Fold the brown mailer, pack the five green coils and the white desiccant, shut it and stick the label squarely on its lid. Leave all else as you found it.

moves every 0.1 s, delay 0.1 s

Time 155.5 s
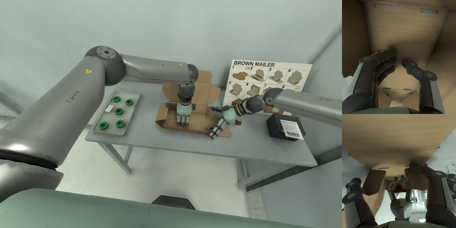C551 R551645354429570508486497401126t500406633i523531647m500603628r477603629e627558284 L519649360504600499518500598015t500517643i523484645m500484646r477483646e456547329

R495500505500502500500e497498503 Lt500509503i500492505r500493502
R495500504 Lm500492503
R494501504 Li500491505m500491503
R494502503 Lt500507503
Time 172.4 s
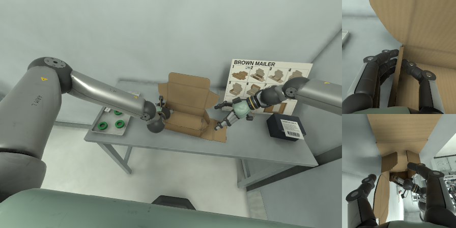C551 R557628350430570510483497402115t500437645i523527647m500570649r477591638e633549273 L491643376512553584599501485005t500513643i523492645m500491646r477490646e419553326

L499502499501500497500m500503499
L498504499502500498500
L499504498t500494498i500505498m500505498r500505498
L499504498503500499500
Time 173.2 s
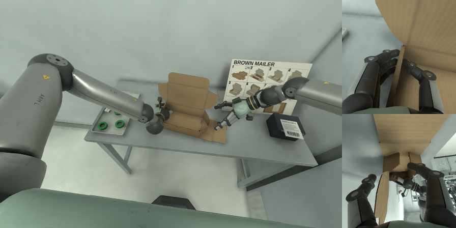C551 R557629350429570510483497402115t500437645i523527647m500570649r477591638e633550274 L491644376513551585599498485005t500514644i523493645m500491646r477490646e420551327

hold
hold
L499508498504501499500
L499509497506501498500
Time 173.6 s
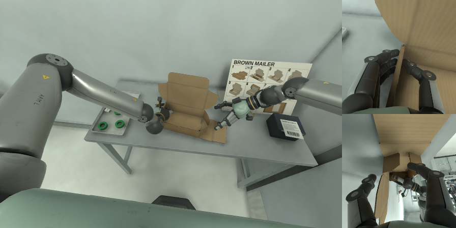C551 R557629350430570510483497402115t500437645i523527647m500570649r477591638e633550274 L491644376514551585599498485005t500514643i523492646m500491646r477489646e420551327

L499510497507500498500
L498511498508500498500
L499512497509501498500
L499513497510501498500
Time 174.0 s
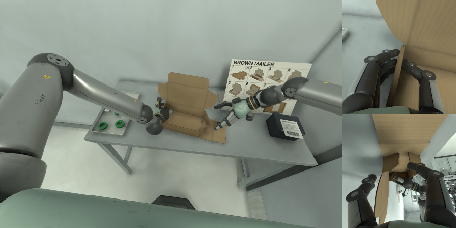C551 R557629351429570510483497402115t500437645i523527647m500570649r477591638e633550275 L490644377514549586599497486005t500514643i523492646m500490646r477489646e420551327

L502513497
L498498506503500500500 B500500500
hold
hold
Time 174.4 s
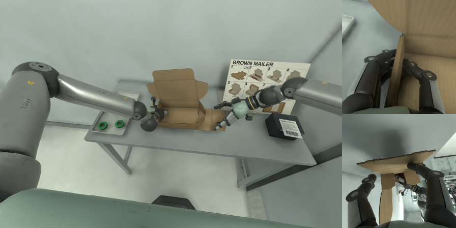C551 R557629351430570510483497402115t500437645i523527647m500570649r477591638e634550275 L488645376512558581599495488006t500515644i523492646m500491645r477491645e414554324

Lt500494498i500501499m500503499r500505498
Lt500494498i500501499r500504499
L502499497
L502499498503500499500
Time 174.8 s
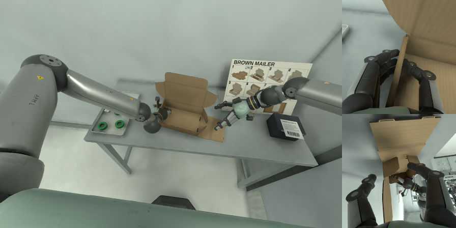C551 R557628350430570510483497402115t500437645i523527647m500570649r477591638e633549274 L489645376513554583599497486006t500514644i523493645m500491646r477489646e417551325

L503498498
L503497498
L503497499
L503496499
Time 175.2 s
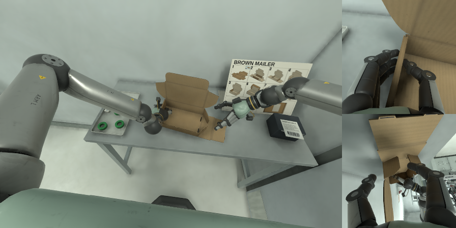C551 R557629350430570510483497402115t500437645i523527647m500570649r477591638e633549273 L490644375514552584599497486006t500514644i523492645m500491646r477489646e418551325

L502496498
hold
hold
hold
hold
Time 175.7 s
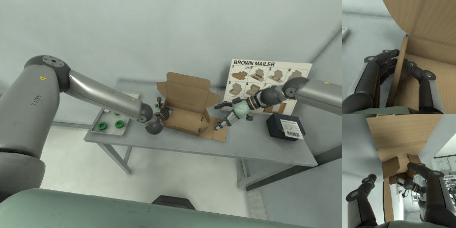C551 R557629350430570510483497402115t500437645i523527647m500570649r477591638e633549273 L491643375513552584599497486006t500514644i523493645m500491646r477489646e418552325

L499499499
L498499499
hold
Lr500505498
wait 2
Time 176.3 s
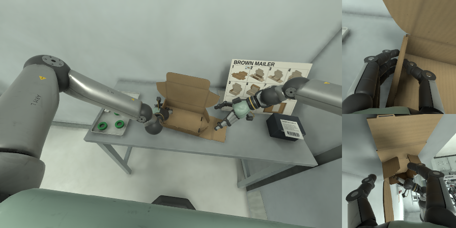C551 R557629350430570510483497402115t500437645i523527647m500570649r477591638e633549273 L490643375513552584599497486006t500514644i523493645m500491646r477489646e418552325

R495496495501502495500t500509500i500497500m500501498r500507494 Li500500501
R492493492501503491500t500512500i500493500m500498498r500503496
R490492491501504490500t500514500i500490500m500495498r500499499
R490493490501504489500t500514500i500489500m500492499r500493504 Li500502499r500506498
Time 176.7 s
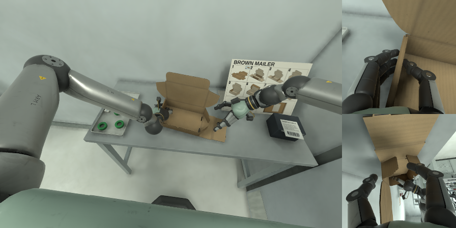C551 R555627348436576513480499402106t500445645i523523647m500568647r477594634e634547272 L490643375513552584599497486006t500514644i523492646m500491646r477489646e418552325

R490492491501504489500t500511500i500494500m500490500r500490507
R490492491500504489500t500509500i500494500m500489500r500489507
R490493491500504489500t500507500m500489500r500489507
R490493491501504489500t500508500m500489500r500489507
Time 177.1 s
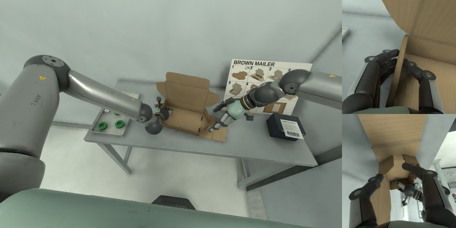C551 R552624344450585517474504404083t500456645i523514647m500557647r477583641e632542274 L490643375513552584599497486006t500514644i523493646m500491646r477490646e418552325

R489493492501503490500t500509500m500489500r500488505
R487493494500503490500t500511500m500489500r500488503
R483495497499503490500t500512500m500489500r500488501
R479496502499502490500t500512500m500489500r500489500e471485531
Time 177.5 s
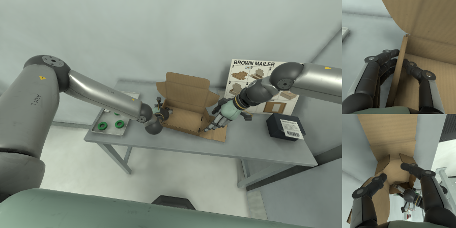C551 R547622342465592520470509405060t500466645i523512647m500544647r477569647e626537282 L490643375513552584599497486006t500514644i523493646m500491646r477490646e418552325

R475497507498501491500t500512500m500488500r500490500e466484533 Le498502499
R474498509498501492500t500512500m500488500r500489500
R474499509498501492500t500512500m500488500r500489500
R475499509498501492500t500506500m500488500r500489500
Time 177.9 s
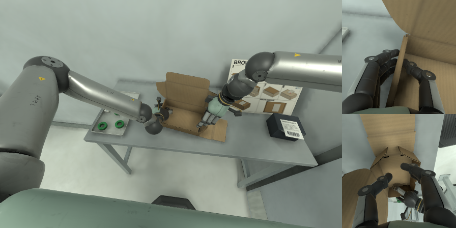C551 R537622345478596518469511406034t500479645i523512647m500531647r477556647e612531295 L491643375513552584599497486006t500514644i523493646m500491646r477490646e417552325

R475499510497501492500t500506500m500488500r500489500
R475499510497501493500m500488500r500489500
R476499509498501493500m500494500r500489500
R478501508498501493500m500494500r500489500 Li500501500r500506498
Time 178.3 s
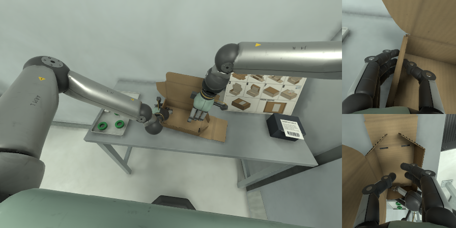C551 R527622349489598514469510405014t500485645i523512647m500517647r477543647e594529305 L491643375513552584599497486006t500514644i523493646m500491646r477490646e417552325

R482505508498500495500m500496500r500488500
R485509508498500497500r500488500
R489510508499500498500r500488500
R491510507499500498500r500488500
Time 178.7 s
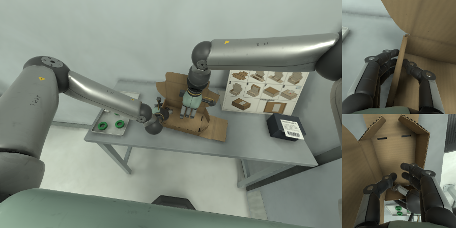C551 R519625353496599511469509405009t500486645i523512647m500513647r477530647e581530310 L491643375513552584599497486006t500514644i523493646m500491646r477490646e418552325

R495506503r500488500
Rr500488500
Rt500502499i500498499m500498499r500499499
Rt500500499i500499500m500500499r500494500
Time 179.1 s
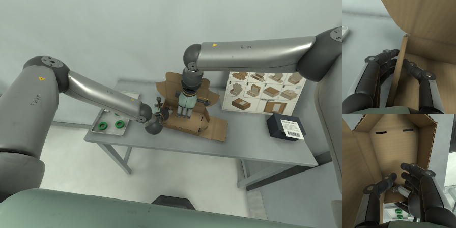C552 R517627355498599510469509405008t500486645i523512647m500512647r477517647e579531311 L491643375513552584599497486006t500514644i523493646m500491646r477490646e418552325

Rt500500499r500496500
Rt500499500r500495500
Li500501500r500507497
R501499499
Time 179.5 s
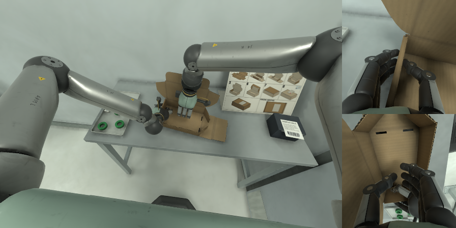C552 R517627355498599510469509405008t500487644i523512647m500512646r477513647e579531311 L491643375513552584599497486006t500514644i523493646m500491646r477490646e417552325

hold
hold
hold
R500509500 L501499499498500500500t500495499i500499500r500506498
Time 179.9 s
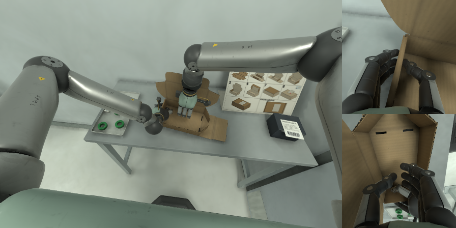C551 R517627355498599510469509405008t500486645i523512647m500512646r477512647e579531311 L491643375513552584599497486006t500514644i523492646m500491646r477490646e417552325

R499520501e493510504 L501499499496500501500t500496499m500503500r500505498
R499524501 L500499499496500501500m500502500r500504498
R498522502 L500498500496500501500t500497499i500501499r500504499
R499522501 L500499499495500501500
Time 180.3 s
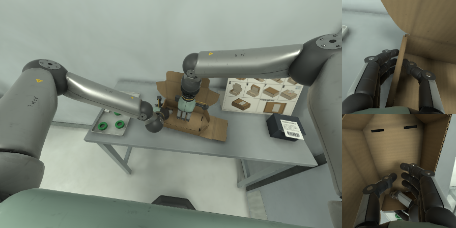C552 R517637356498600510469509405008t500486645i523512647m500512646r477512647e576537312 L491644375513557581599498486006t500514644i523492646m500491646r477490646e415555324

R499520502 L500498499496500501500r500504499
R500512500 L501498499498500501500t500498499
R500503499
hold
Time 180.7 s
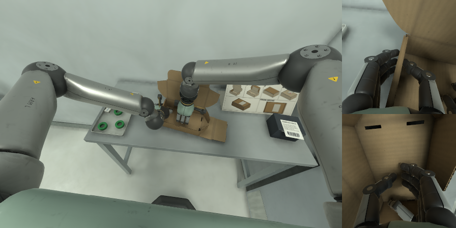C552 R516643356498599510469509405008t500486645i523512647m500512646r477512647e575540313 L491643375512560579599499486006t500515644i523492646m500491646r477490646e415556324

hold
L500499499m500501499r500503498
R500500499
R500503499
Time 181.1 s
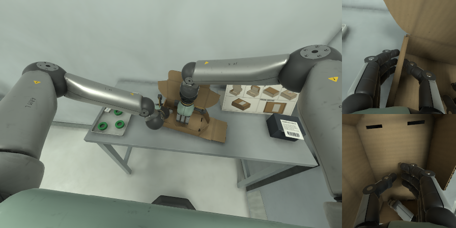C551 R516643356498599510469509405008t500486645i523512647m500512646r477512647e575540313 L491644375512560579599499486007t500515644i523493645m500490646r477489646e415556324

R501506499 Lr500504499
R501507499499500500500
R500507499
R500508499499500501500
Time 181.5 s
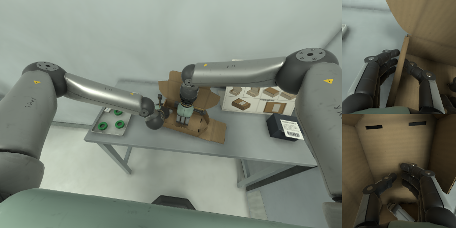C552 R516646356498600509469508405008t500486645i523511647m500512646r477512647e574542313 L491644375512560579599499486007t500515644i523493645m500490646r477489646e415556324

R501508499i500501500
R502510499
R502512499499500500500
R502512500m500500501
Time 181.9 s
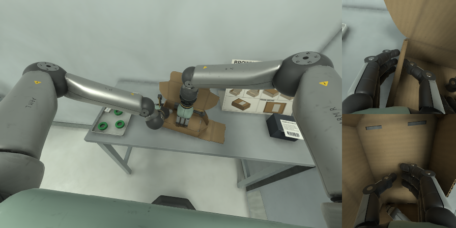C551 R516649356497600507469506405008t500486645i523510645m500512646r477512647e574545314 L491644375512560579599499486007t500515644i523492646m500490646r477488647e415556324

R501511500i500504502
R502512500
Ri500505503
Ri500506503
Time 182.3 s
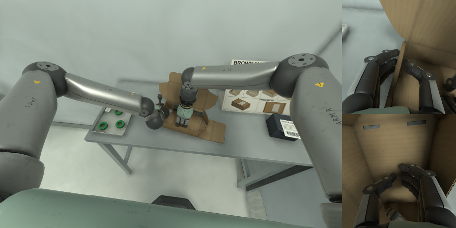C551 R516649357497600507469505405007t500486645i523509644m500511645r477511646e574545315 L491644376512560579599499486007t500515644i523492646m500490646r477488647e415556325

R502511500t500502499i500504502r500499500
Rt500505498i500502501m500499500r500498499 Lt500502501i500499500m500501500r500501499
Rt500508497i500500501m500498500r500496499 Lt500503501
Rt500508497i500500501m500498500r500496499 Lt500504502i500499500
Rt500507497i500500501m500498500 Lt500504501i500499499
Rt500494503i500505504m500502503r500504502 Lt500502501i500499500
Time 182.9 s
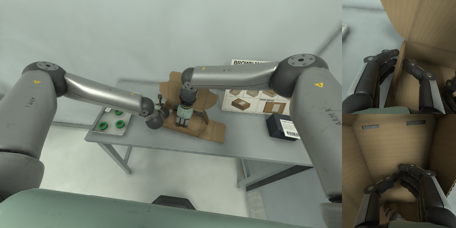C551 R516650357497600506469505405000t500493642i523508643m500510644r477508645e573545315 L491643376512560579599498486011t500518646i523491646m500489647r477486647e415556325

Rt500493503i500506504m500503503 Lt500499499m500501500
Ri500507505m500504504r500506502
Rt500495502i500507505r500506502
Ri500508505
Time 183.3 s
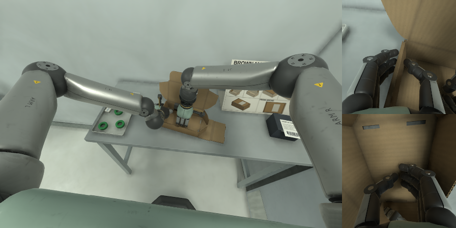C551 R516649357497600507469505405005t500489644i523509644m500511645r477510646e573545315 L491643376512560579599498486013t500519646i523490646m500488647r477486647e415556325

Rm500503503r500505502
Ri500509504m500503503
Ri500509505m500503503
Ri500510505
Rt500500499m500503503
Ri500511505
Rm500503503 L501500500
Ri500511505r500502501 L502500501
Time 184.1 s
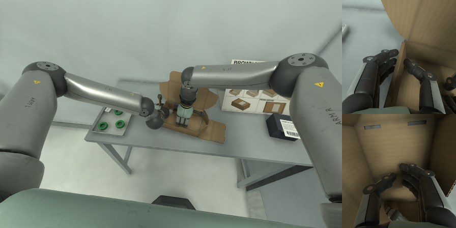C551 R516649357497600507469505405008t500486644i523510646m500512647r477513647e573545315 L491643376512560579599498486013t500519645i523490646m500488647r477486647e415556325

Rt500500501i500512505
Rr500501500
Ri500513505
Rm500504502
R501513499499500501500i500514505r500499500 L500499499t500495499i500496500m500504499
R502513500498500502500r500498499 L498498497499501500500t500493499m500506499e493501497
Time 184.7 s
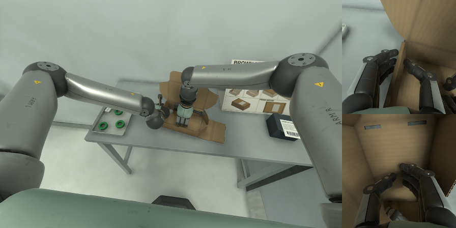C551 R516649358497600506469505405008t500486645i523510646m500512647r477514647e573545315 L491643376512560579599498486013t500519645i523490646m500488647r477486647e415556325

R502513500497500502500i500515505 L497497496t500491498m500507498e492500497
R502513499497500502500 L497496495499501501500t500490498m500508497r500502499
R502513499496500503500 L496496495499502501500t500490497m500508497
R502512499496500503500i500514505m500502502 L495497495499502501500m500508496
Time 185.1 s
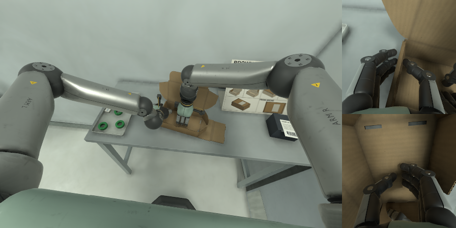C551 R516649358496600501469499405009t500487645i523511646m500513647r477512646e572546315 L490642374513561578599499484008t500516646i523486646m500490647r477487647e412555324

R501512498497500502500t500499500i500514505 L493497496
Rm500500501 L492498498500501501500t500501499m500499500
L492498500500502500500t500502498m500497500
R502513497501500501500m500498500 L492498501t500500497m500495501
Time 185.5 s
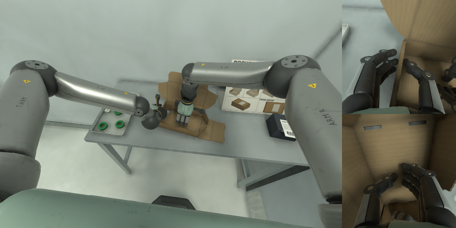C551 R516649358494600496469494405010t500488644i523513647m500515648r477512646e571546315 L488642373515562577598500481009t500519646i523486646m500492646r477487646e409553322

Rt500497501i500513504 L491499501499501501500t500495495m500498500
Rm500497500 L491499501499501501500t500488494
Rt500497501 L493500500t500480492m500502500
Rm500496499 L494500500t500474491
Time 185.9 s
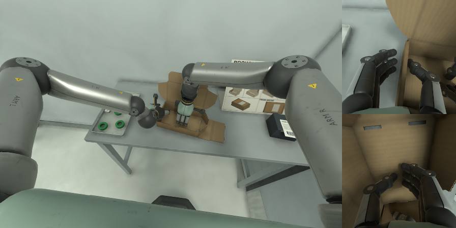C551 R516649358493600496469495405010t500488644i523513647m500515648r477512646e571546315 L486642373517563576598499479018t500525645i523486646m500489647r477487646e407551322

Rt500496501 Lm500501500
Rt500496502i500512505m500495499
Rm500495499
Ri500512505
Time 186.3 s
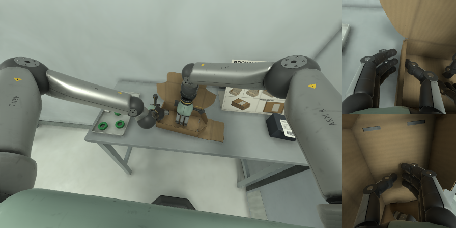C551 R515649358493600497469495405006t500488644i523513646m500512647r477512646e570547315 L486642372517563576598499479009t500518644i523486646m500490647r477487646e407551322

Rt500495502m500500499 L493499504
Rm500502500 L492500505
Rt500494502 L491501505
Ri500511505 L490502506
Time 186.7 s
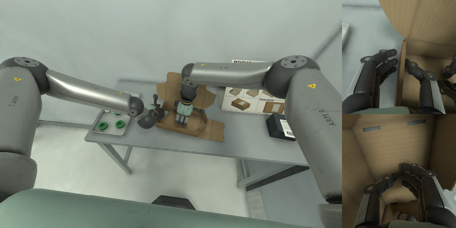C551 R515649358493600497469495405005t500488644i523513646m500511646r477512646e570547315 L486642372517563576598499479009t500517644i523486646m500490647r477487646e406551322

Rt500494503 L490503506
Rt500493503 L490505506
L490506506
L490507506
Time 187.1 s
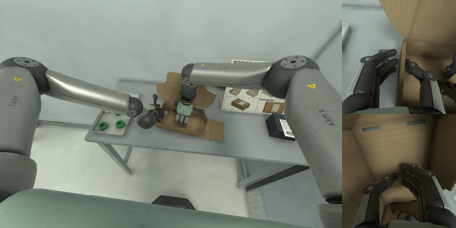C551 R515649359493600497469495405007t500487644i523512646m500512646r477512646e570547316 L486642373518563576598498478009t500517644i523486646m500490647r477487646e406551322

L489509507500499502500
Rt500493503 L489510507e496506498
L488510506e495508497
R505513497t500493503
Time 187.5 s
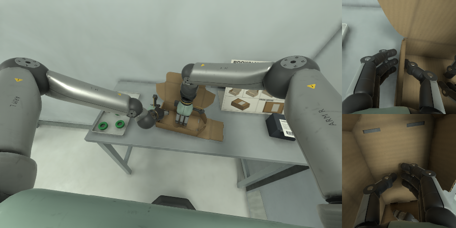C551 R515649359493600498469495405008t500487645i523513647m500512646r477512646e570547316 L486644374518563576598498478007t500515643i523486646m500490647r477487646e405553322

hold
hold
L490504503500499501500t500506502i500495501m500491500r500494500
L490501502t500511503i500491501m500487500r500490500
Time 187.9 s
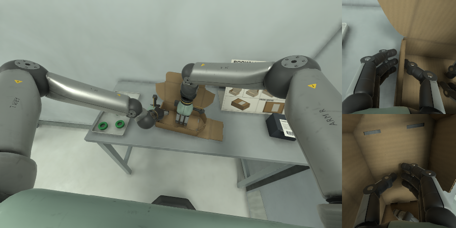C551 R515649359493600498469496405008t500487645i523513647m500512646r477512646e570547316 L485643373518563576598498478009t500516643i523485646m500489647r477487646e405552322

Ri500510504 L491499501t500514502i500491500m500487500r500489500
Rt500493502 L495497501500500500500t500510501i500493500
L497496500500502499500
L499496500500504499500
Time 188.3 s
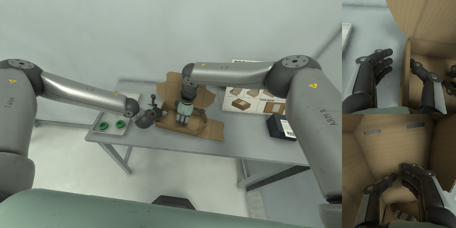C551 R516649358494600497469495405008t500487645i523513647m500512646r477512646e571546315 L483642373519563575597498477037t500532646i523476646m500477647r477477646e403551320

L500497502500508499500t500498499e486497492
Re503509501 L499499503500512498500t500496499e478503487
L499499504501514497500t500494498
Rt500493503i500509504 L499499505502514497500t500493498
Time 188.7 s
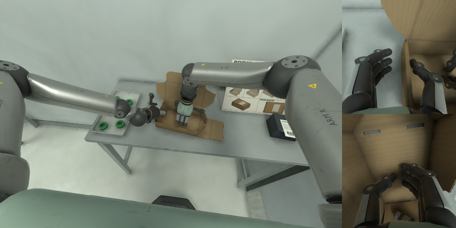C551 R516649358494600497469495405008t500486645i523513647m500512646r477512646e571547315 L483642374533562572592495462038t500533646i523476646m500476647r477476646e396551315

L500500505501515498500t500492498
L500500505501515498500t500491499
L500500505501514498500t500491499e488505492
Re503509500 L500500505500513499500t500491499e487508490
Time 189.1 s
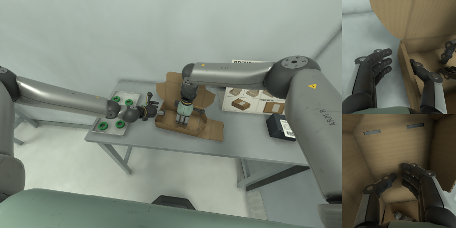C551 R516649358493600497469496405008t500486645i523513647m500512646r477512646e571547315 L484642375550559564582493443035t500529645i523476646m500476647r477476646e390551312

L499499504500509499500
Lt500492498
L499500502t500492498
hold
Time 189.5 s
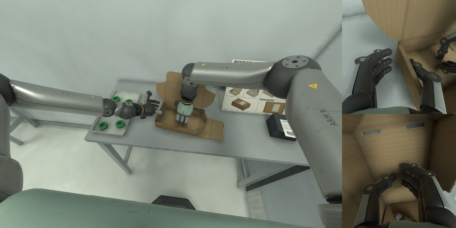C551 R516649358493600497469496405008t500486645i523513647m500512646r477512646e571547315 L484641376555559559577492436033t500527645i523476646m500476647r477476646e388552310

Ri500508504 Lt500492498
L497500502501498501500t500492498
L495500502501496501500
L495501502501496501500t500491498
L495502502501497501500
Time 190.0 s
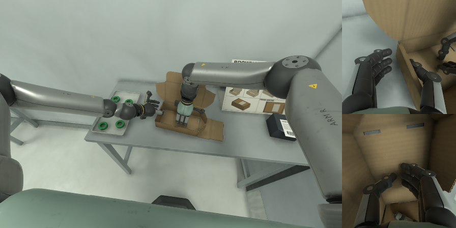C551 R515649358493600497469496405008t500486645i523512647m500512646r477512646e571547315 L484641376553558562579494439033t500527645i523476646m500476647r477476646e388552310

L495503502501498500500t500490498
L495505503
Rt500494503 L495506503501499500500
L495508502t500489497e504502503
